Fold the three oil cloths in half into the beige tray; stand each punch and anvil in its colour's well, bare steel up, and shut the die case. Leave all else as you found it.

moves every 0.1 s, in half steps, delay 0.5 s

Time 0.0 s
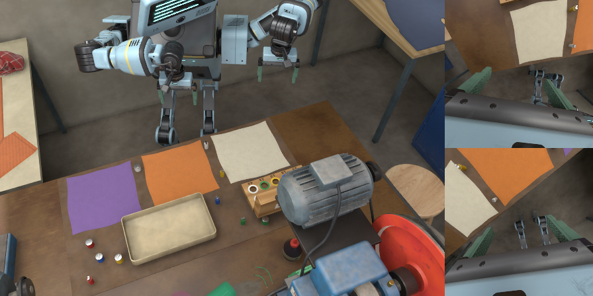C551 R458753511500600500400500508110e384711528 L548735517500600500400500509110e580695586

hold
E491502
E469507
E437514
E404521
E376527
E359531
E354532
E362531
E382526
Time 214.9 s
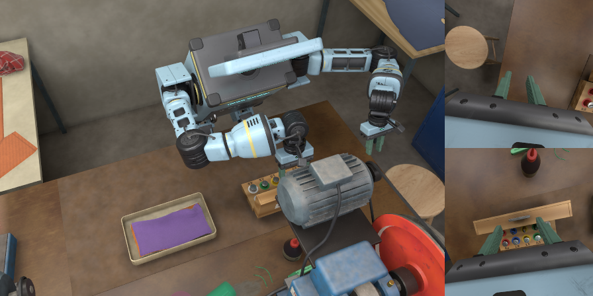C551 R556763429509597476406500466070e477729437 L637782471509596475406500465032e657744556

R501518492
R502518494
R502516494
R501512496
R501508498
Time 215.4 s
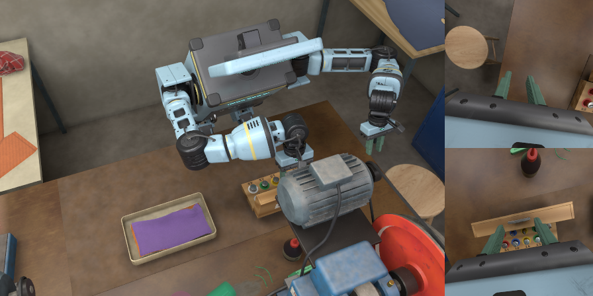C551 R556766427509597476406500466062e477732437 L637782471509596475406500465032e657744556

R501504498
hold
R500500500
hold
R500500500500500500496
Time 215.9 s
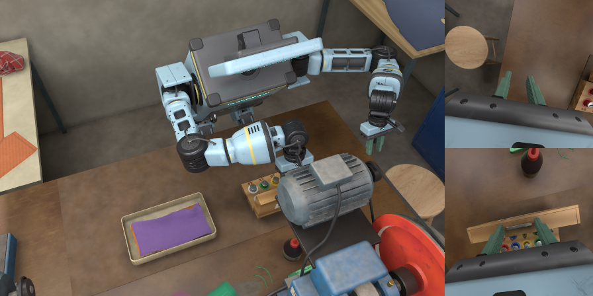C551 R556770426509597476406500466062e477734436 L637782471509596475406500465032e657744556

hold
R500500500500500500496
R500500500500500500496
hold
R500500500500500500496
hold
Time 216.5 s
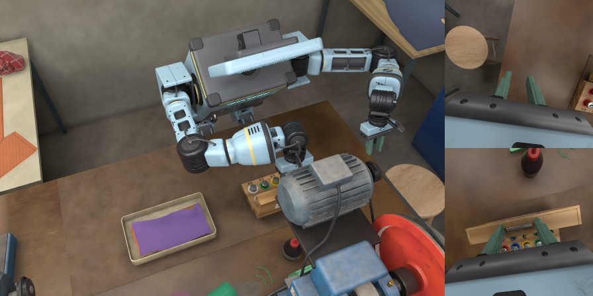C551 R556771426509597476406500466058e477734436 L637782471509596475406500465032e657744556

R500500500500500500496
hold
R502500501500500500496
hold
hold
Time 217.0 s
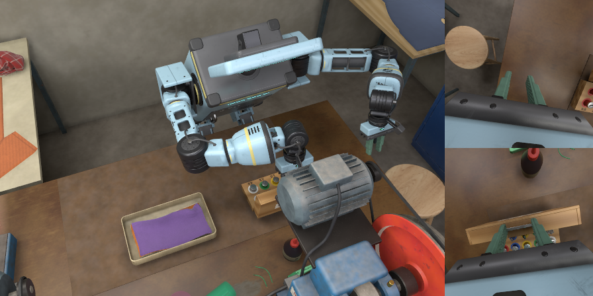C551 R556771426509597476406500466050e477734436 L637782471509596475406500465032e657744556

R500498506
R495498513
R493496519
R491496524
R492498527
R490498526e494492500
R491500524
R491500524
R490502526
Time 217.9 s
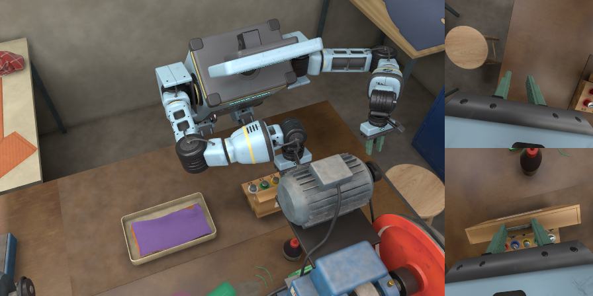C551 R555770429509597475406500466050e476734436 L637782471509596475406500465032e657744556

R491504524
R491504524
R491506524
R491506524
R491508524
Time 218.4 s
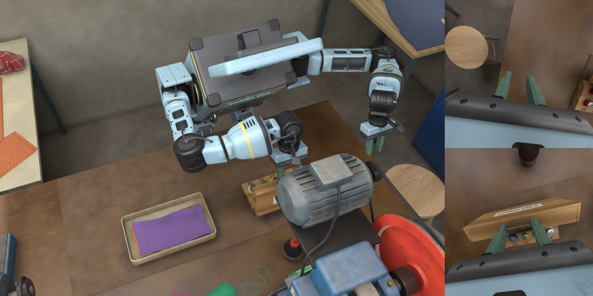C551 R553770436509597475406500466050e474733436 L637782471509596475406500465032e657744556

R491510524
R491510522
R491512522
R491512522
R492514521
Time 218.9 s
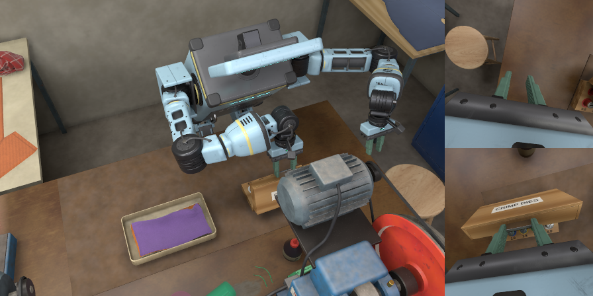C551 R550771443509597475406500466050e473733435 L637782471509596475406500465032e657744556

R492514521e496502499
R493514519e500500500
R494512515e498500499
R495510513
R497508507
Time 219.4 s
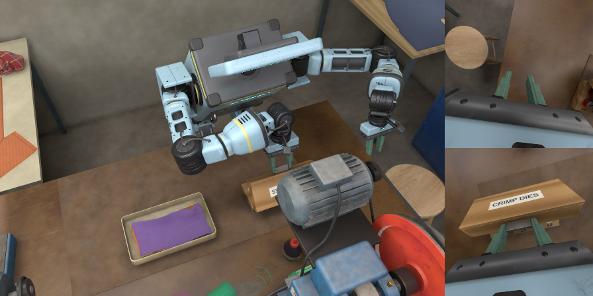C551 R548774449509597475406500466050e473735435 L637782471509596475406500465032e657744556

R498506506
hold
hold
hold
R497504501
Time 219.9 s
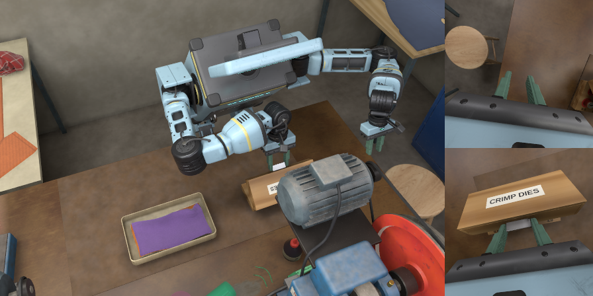C551 R547777452509597476406500466050e473735435 L637782471509596475406500465032e657744556

R496508505
R496512511
R495514513
R495516513
R493518512
R493518512
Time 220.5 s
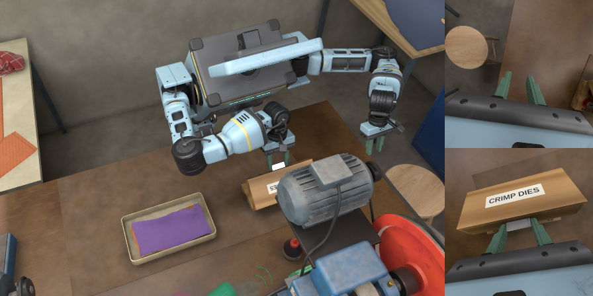C551 R546778454509597476406500466050e473736435 L637782471509596475406500465032e657744556

R493518512
R494518511
R494518511
R495518509
R495520509
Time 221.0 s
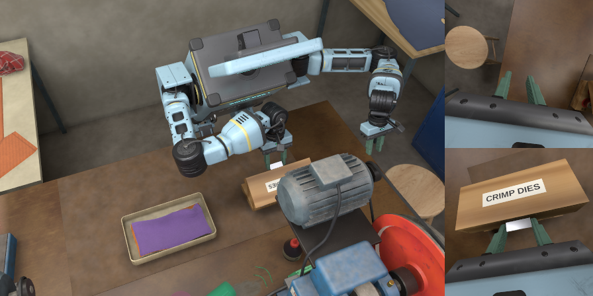C551 R545782457509597476406500466050e473738435 L637782471509596475406500465032e657744556

R495520509
R495520507
R495520507
R495520507
R496522505
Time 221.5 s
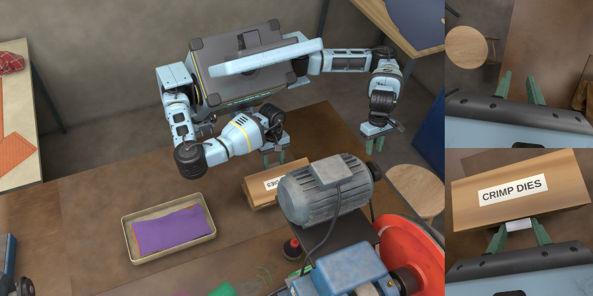C551 R544787460509597476406500466050e474741435 L637782471509596475406500465032e657744556

R496520505
R497520503
R497518503
R497514501
R497510501
